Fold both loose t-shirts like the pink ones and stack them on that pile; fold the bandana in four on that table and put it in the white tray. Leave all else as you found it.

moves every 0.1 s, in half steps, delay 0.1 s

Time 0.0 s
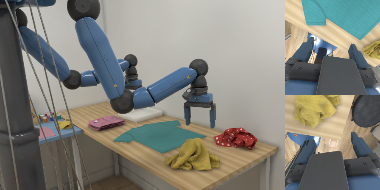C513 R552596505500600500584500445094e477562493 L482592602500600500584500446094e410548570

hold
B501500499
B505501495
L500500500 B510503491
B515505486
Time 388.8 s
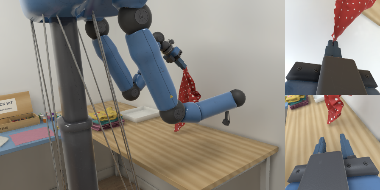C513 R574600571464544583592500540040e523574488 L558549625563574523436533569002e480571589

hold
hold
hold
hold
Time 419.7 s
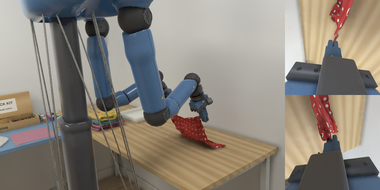C513 R571613567530593521575463554003e507577492 L532613621530593522424537446002e447579572

R466540474496500505500 L464540475496500505500
R463540473498500504500 L464540475497500506500
R461540474498500504500 L463540473495500508500
R461538474497500506500 L462538471494500506500
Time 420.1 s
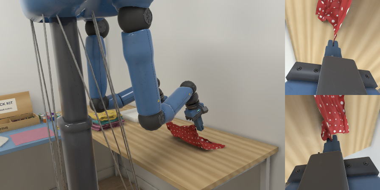C513 R563622561527594519577467555003e502578485 L525622615525595518423531445002e440579568

R463536473 L460534472494500506500
R459534471498500504500 L460534472495500508500
R459532471496500505500 L459532471495500508500
R459530471496500505500 L457530470495500508500
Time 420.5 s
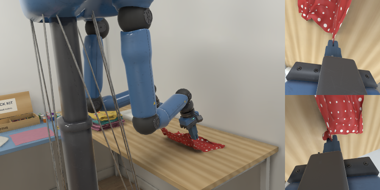C513 R555630555524596517578471556003e497579478 L516630609520597514421525444002e433578565

R456530468497500506500 L457528470495500508500
R456528468497500506500 L456528468495500508500
R456524468496500505500 L456526468494500506500
R454522469496500505500 L456524468496500505500
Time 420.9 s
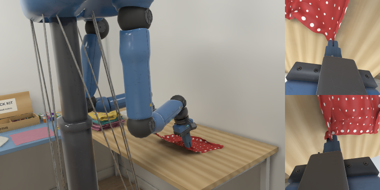C513 R545637548520597514579476557003e492579471 L506637602515598511420518443002e425576562

R453522467496500505500 L455520466497500506500
R453520467498500504500 L455518466496500505500
R455516466498500504500 L453516467496500505500
R455514466 L453514467
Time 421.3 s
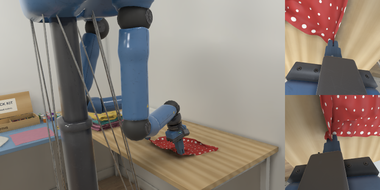C513 R535642541517598512580480557003e488578463 L496642595511599508419514442002e417573559

R457512470499500503500 L458510469498500501500
R463508473499500503500 L463508473498500501500
R473504481499500503500 L473506481499500503500
R481504488 L480504486
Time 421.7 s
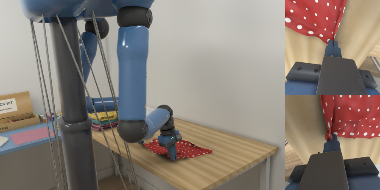C513 R525644534515598511580482557003e486577455 L487644588509599507419512442002e408569558

R491502493 L491502493498500501500
L497500499
R500500500498500501500
hold
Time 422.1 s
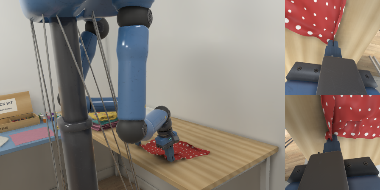C513 R523645532514598510580482557003e486576452 L484645586508599506419510442002e405568558

hold
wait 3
R498500501
hold
hold
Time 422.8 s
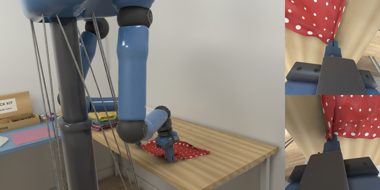C513 R523645532514599510580483557003e486576453 L484645586508599506419510442002e405568558

hold
L500500500500500500518
hold
hold
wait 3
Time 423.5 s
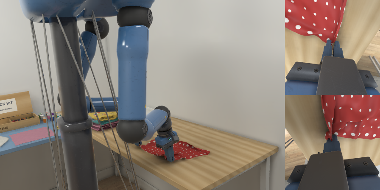C513 R523645532514599510580483557003e486576453 L484645586508599506419510442016e406568558

L500496500500500500511
L499492503
L497478506500500500505
L496456509
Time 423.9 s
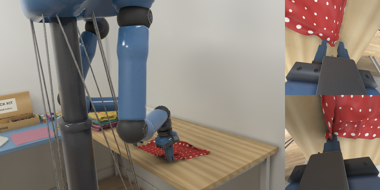C513 R523645532514599510580483557003e486576453 L484644586509599506419510442031e405568557

L502450511500496500500
L508464509498492501500
L519478512497488502503
L533484517497482502500
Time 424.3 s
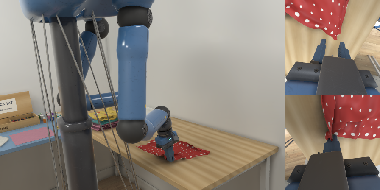C513 R523645532514599510580483557003e486576453 L484635588508600506421510440036e406568555

L543490521497480502500
L551492523494480501500
L556494525494478501500
L557496526497478502500
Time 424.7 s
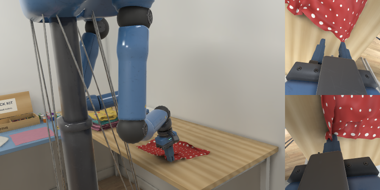C513 R523645532514599510580483557003e486576453 L493632593506600503430507429039e417573558

L555498523497480502500
L552498521497480502500
L549500520497480499500
L548502518497480499500
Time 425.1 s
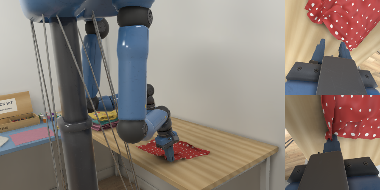C513 R523645532514599510580483557003e486576453 L506632598504600501443503418039e431577564

L549506515498480501500
L549508515498480501500
L546508515498482501500
L542508512498484501500
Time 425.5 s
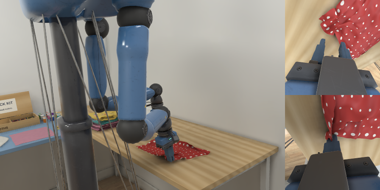C513 R523645532514599510580483557003e486576453 L517633602504600500456502410039e441579569

L536506509498486501500
L525504506500490500500
L514504504500494500500
hold
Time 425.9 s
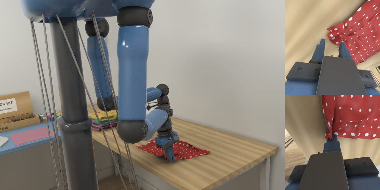C513 R523645532514599510580483557003e486576453 L524635604503600499466500406039e449579573

hold
hold
L500500500500506500500
L503500501500514500500
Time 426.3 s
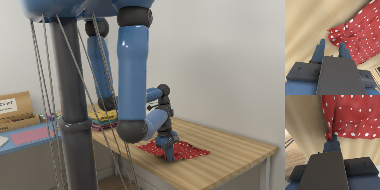C513 R523645532514599510580483557003e486576453 L525635604503600499467500406039e450579573

L504502500500520500500
L504504500501524502497
L504508500501528502500
L504510500501528502500
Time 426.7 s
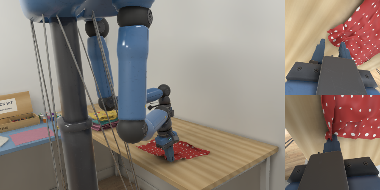C513 R523645532514599510580483557003e486576453 L526636604503600499456500410039e451579573

L503510498501528502500
L503512498501528502500
L503512498501528502500
L503514498500528500497
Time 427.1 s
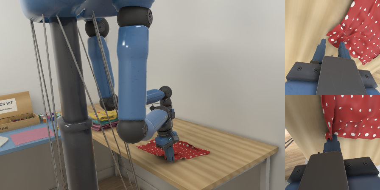C513 R523645532514599510580483557003e486576453 L527638604501600499436500423036e452579574

L502518499500524500500
L501520497500520500500
L501520497500518500500
L500520500500514500500
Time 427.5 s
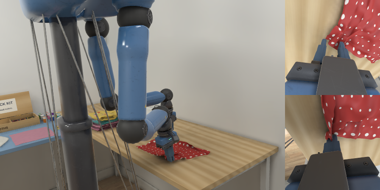C513 R523645532514599510580483557003e486576453 L527642604500600499422500437033e453579574

L500516500500510500500
L500512500502508499500
hold
L499502498
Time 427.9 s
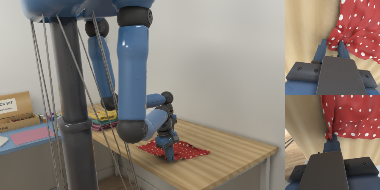C513 R523645532514599510580483557003e486576453 L527646604500600500417500444033e453579574

hold
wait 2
L500500500
L500502500
hold
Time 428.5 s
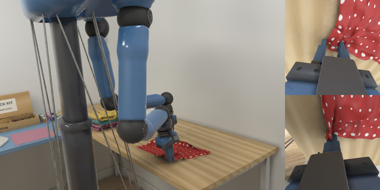C513 R523645532514599510580483557003e486576453 L527647603500600500417500445033e453579574

L500502500
hold
L500502500
hold
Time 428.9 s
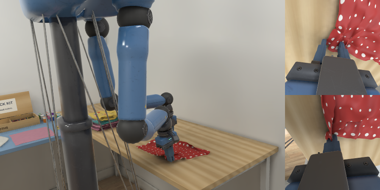C513 R523645532514599510580483557003e486576453 L527647603500600500417500445033e453579574

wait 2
L500500500500500500490
L500502500500500500490
L500504500500500500490
L500504500
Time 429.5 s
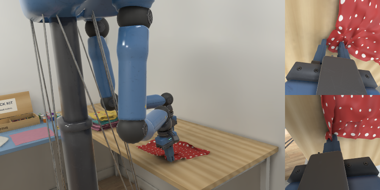C513 R523645532514599510580483557003e486576453 L527648604500600500417500445033e453579574

hold
L500502500
L500502500500500500504
hold
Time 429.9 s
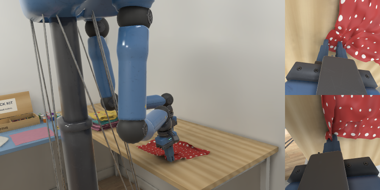C513 R523645532514599510580483557003e486576453 L527648604500600500417500445027e453579574

L500504500498500501492
hold
L497502499500500500491
hold
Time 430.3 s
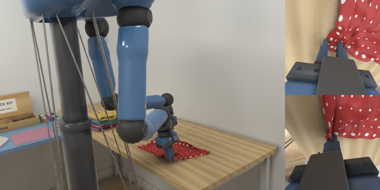C513 R523645532514599510580483557003e486576453 L527648604500600499417500445018e454579575

L500504500500500500503
hold
L500504500500500500497
hold
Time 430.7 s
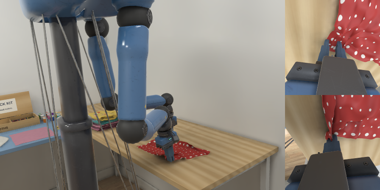C513 R523645532514599510580483557003e486576453 L527648604500600500417500445021e454579574

hold
hold
hold
hold
L500502500500500500494
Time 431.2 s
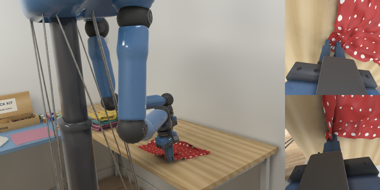C513 R523645532514599510580483557003e486576453 L527648603500600500417500445015e454579574

hold
L500504500
hold
L498504501500500500497
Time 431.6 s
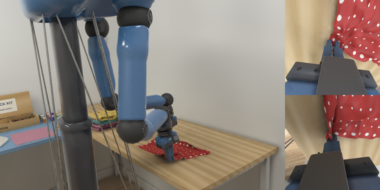C513 R523645532514599510580483557003e486576453 L527648603500600500417500445008e454579574

hold
L500504500500500500506
hold
L500504500500500500495
hold
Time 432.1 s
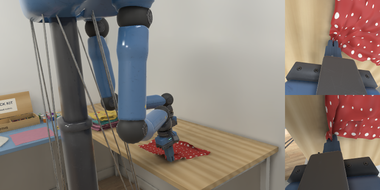C513 R523645532514599510580483557003e486576453 L527648603500600500417500445002e454579574

hold
hold
hold
hold
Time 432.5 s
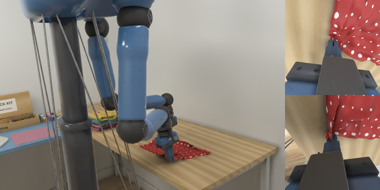C513 R523645532514599510580483557003e486576453 L528648603500600500417500445002e454579574

hold
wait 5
L503496505
L503492510
L507490517
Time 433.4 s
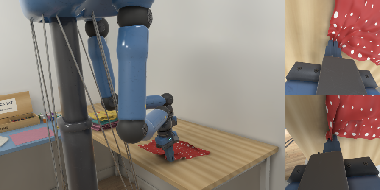C513 R523645532514599510580483557003e486576453 L528648604500600500417500445002e454579575

L510490522
L514492524
L513496525
L514498527
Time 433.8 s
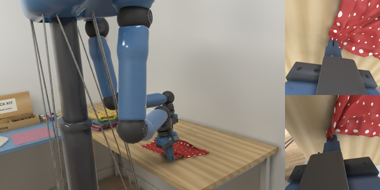C513 R523645532514599510580483557003e486576453 L530646608500600499417500445002e457579576

L514498527
L514498527
L515498529
L515500529
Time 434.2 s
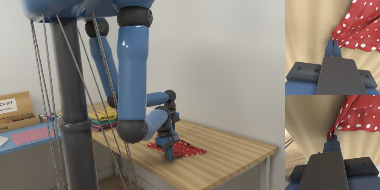C513 R523645532514599510580483557003e486576453 L533646614500600499417500445002e462578579

L515500529
L514500527
L512498523
L509498520
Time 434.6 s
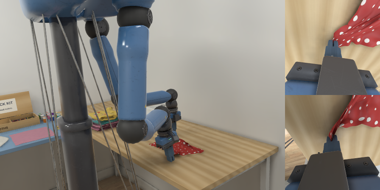C513 R523645532514599510580483557003e486576453 L536646620500600499417500445002e466577582

L505500513
L503500505
L501498502
hold
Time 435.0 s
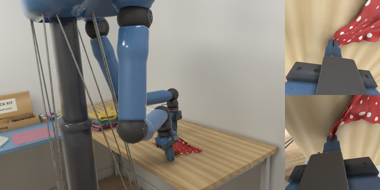C513 R523645532514599510580483557003e486576453 L537646623500600499417500445002e469576584

hold
L500500496
L498500489
L496502481
